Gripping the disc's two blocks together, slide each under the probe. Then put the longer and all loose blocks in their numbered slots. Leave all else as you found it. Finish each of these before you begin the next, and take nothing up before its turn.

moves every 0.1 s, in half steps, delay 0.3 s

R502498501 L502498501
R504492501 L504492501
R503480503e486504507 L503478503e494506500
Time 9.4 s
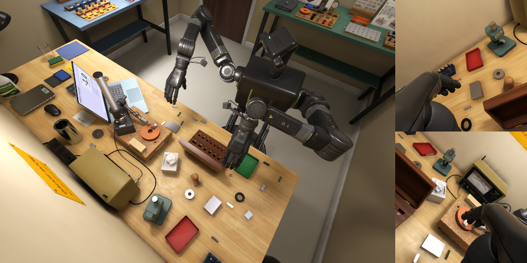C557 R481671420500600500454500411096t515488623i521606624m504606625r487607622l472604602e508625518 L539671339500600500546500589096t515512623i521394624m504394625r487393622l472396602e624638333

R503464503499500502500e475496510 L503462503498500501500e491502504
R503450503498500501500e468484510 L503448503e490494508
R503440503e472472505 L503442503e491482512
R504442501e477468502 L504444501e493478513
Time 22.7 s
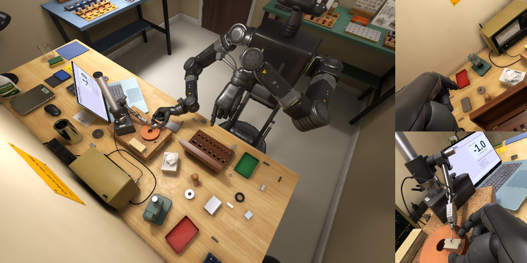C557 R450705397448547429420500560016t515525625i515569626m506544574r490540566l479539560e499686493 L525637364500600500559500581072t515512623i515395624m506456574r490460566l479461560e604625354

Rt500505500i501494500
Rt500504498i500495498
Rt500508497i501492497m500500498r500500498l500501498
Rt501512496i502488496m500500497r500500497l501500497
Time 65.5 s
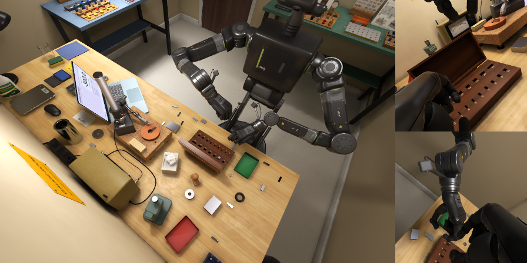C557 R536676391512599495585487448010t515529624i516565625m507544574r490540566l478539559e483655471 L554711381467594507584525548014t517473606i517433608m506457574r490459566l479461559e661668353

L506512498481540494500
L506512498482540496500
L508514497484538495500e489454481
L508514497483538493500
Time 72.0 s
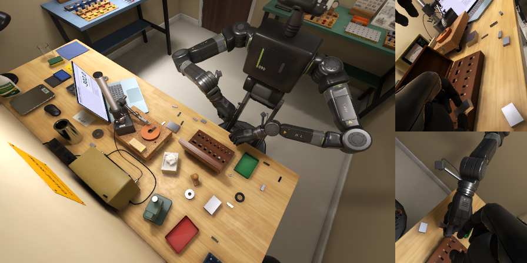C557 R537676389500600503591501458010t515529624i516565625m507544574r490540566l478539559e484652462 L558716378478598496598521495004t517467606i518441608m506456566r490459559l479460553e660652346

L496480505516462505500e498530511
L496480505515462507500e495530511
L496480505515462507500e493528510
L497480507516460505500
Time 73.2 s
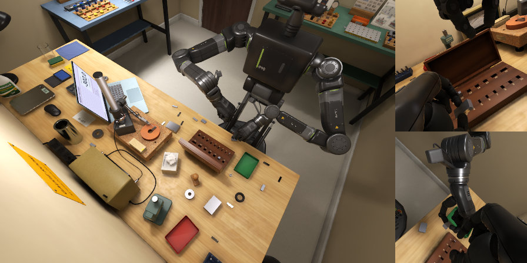C557 R537676389500600503591501458010t515529624i516565625m507544574r490540566l478539559e484652462 L556706381465593507569521570004t517467606i518441608m506456566r490459559l479460553e658672354

L496482508516462505500
L494480509516460505500t499499499
L494482509516460505500
L494482509517462507500e452524522
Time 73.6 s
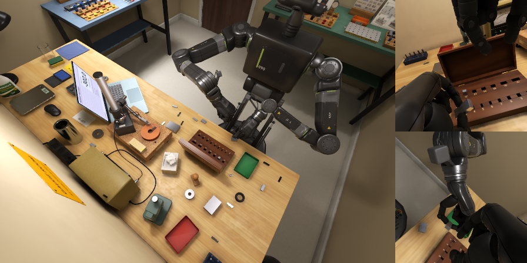C557 R537676389500600503591501458010t515529624i516565625m507544574r490540566l478539559e484652462 L554702382459591507548515587004t517467606i519441608m506456566r490458559l479460553e651677357

L494482509520464510500
L493482507521470515500
L495480506522482524500
L495482506524492530500
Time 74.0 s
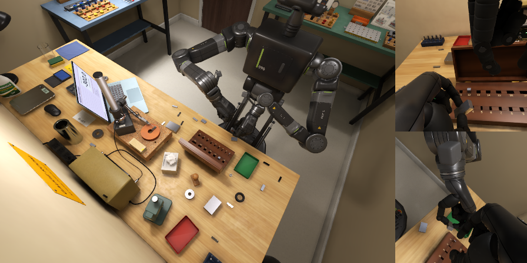C557 R537676389500600503591501458010t515529624i516565625m507544574r490540566l478539559e484652462 L553699383454588506522505597004t517467606i519441608m506456567r490458559l479460553e642683362

L496484505523500535500
L495486506523504538500e565508507
L495488506521508536500
L493490507521510536500t501498499i501504498m500500499r500500499
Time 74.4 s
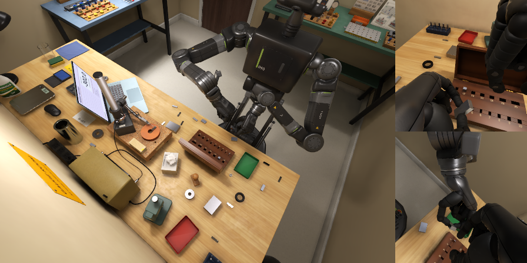C557 R537676390500600503591501458010t515529624i516565625m507544574r490540566l478539559e484652462 L551695385439578514509489599004t516467606i519441608m506456567r490458559l479460553e642688366

L492492506520510538500i501505497m500500498l500499499
L492494506520510538500r500500498
L490494507520510538500i500505497e560502518
L486496508520510538500t500497498m500500499r500499498l500500499e548504519
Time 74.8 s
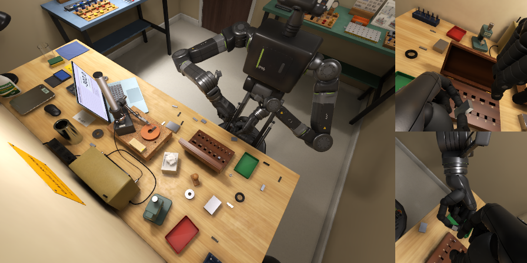C557 R537676389500600503591501458010t515529624i516565625m507544574r490540566l478539559e484652462 L548692387423558527518478596004t517467606i519441608m506456566r490458559l479460553e655689368

L473498514517510534500t500496498i501506497m500500498
R501500502 L461498521517508530500t500495497i501507496l500499499
L455496523510506520500t500497498i501506497
L460498519504502509500m500499499
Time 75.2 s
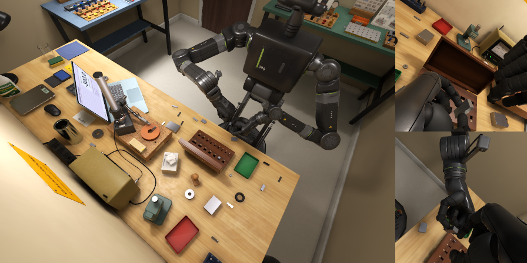C557 R537676389500600503591501458010t515529624i516565625m507544574r490540566l478539559e484651462 L545691388414533539530471591004t517467606i518441608m506456564r490457557l478459552e666690371

L475498513t500498498i501505497
Lt500499499i501504498m500500501l501501501
Lm500501503r500501501
Lr500501502l501501502
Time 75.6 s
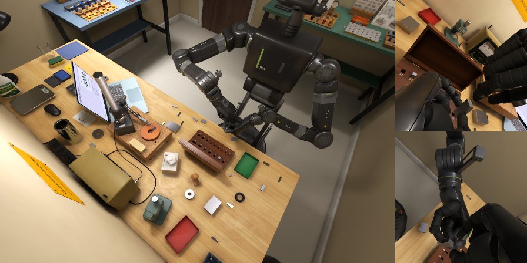C557 R537676390500600503591501458010t515529624i516565625m507544574r490540566l478539559e484652462 L537690392412521544537470588004t517467606i518441608m506455563r490457557l478458551e663694376

Lm500501502
hold
hold
R502506503
R504516505498500501500
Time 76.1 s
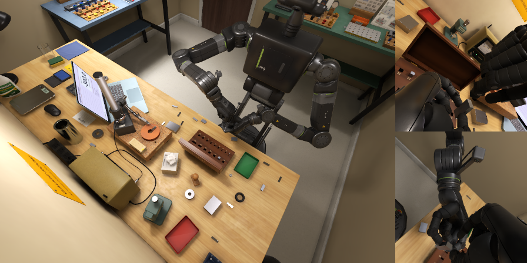C557 R537676390500600503591501458010t515529624i516565625m507544574r490540566l478539559e484652462 L537690393412521543536470588004t517467606i519441608m506456566r490458559l479459553e661695377

R504524505496500501500
R502526506
R502524506
R502518503t500503500i500499500
R502510503t500505500i500497500
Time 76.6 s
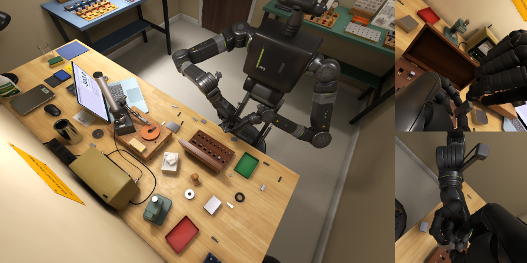C557 R537679390500600501591501458010t515529624i516565625m507544574r490540566l478539559e484653464 L537690393412521543536470588004t517467606i519441608m506456566r490458559l479459553e661695377

R501504502
Rt500504500i500497500
R503500500t500503500i500497500
R503500500t500503500i500497500
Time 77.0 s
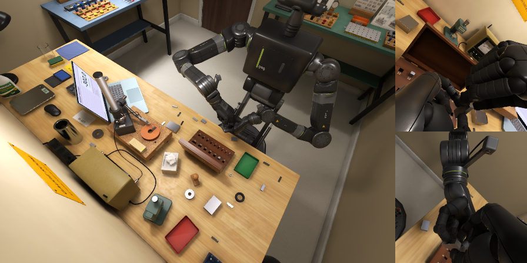C557 R537683391500600501591500458007t515532624i516564625m507544574r490540566l478539559e485655465 L537690393412521543536470588004t517467606i519441608m506456566r490458559l479459553e661695377

R503502500t499504500i500496500
R501500502i500496500
Rt500499500i500499500
Rt501504499i501497499m500500499l501500500
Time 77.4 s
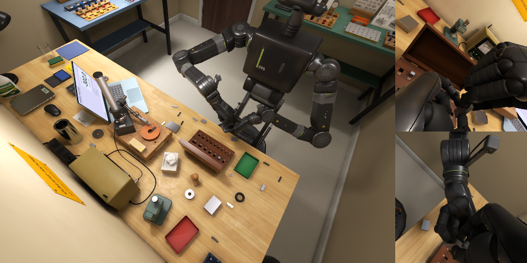C557 R538683391500600501591500458001t515536624i516560625m507544574r490540566l478539559e485656465 L537690393412521543536470588004t517467606i519441608m506456566r490458559l479459553e661695377

Rt501509497i501493497m500500497r500500497l501500498
Rt502512496i502490496
Rm500500497r500500497l501500497 Lt500500499i500502499
Rm500500497r500500497 Lt500499500i500501500
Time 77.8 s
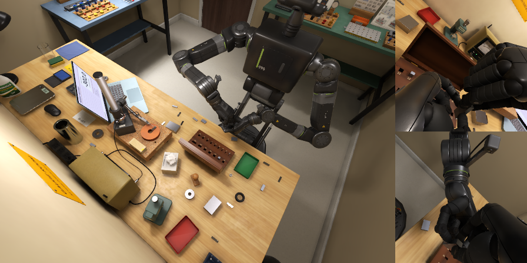C557 R538684391500600501591500458000t515536624i516558625m507544574r490540566l478539559e485656465 L537690393412521543536470588004t517467606i519441608m506456566r490458559l479459553e661695377

Rt501510497i501490497m500500497r500500497l500500498 L500498500499500498500t500501500i500499500
Rm500500497r500500497l500500498 Lt500502500i500498500
Rm500500497r500500497l500500498 L501498502499502496500t500503500i500497500
L501498502499502496500t500503500i500497500
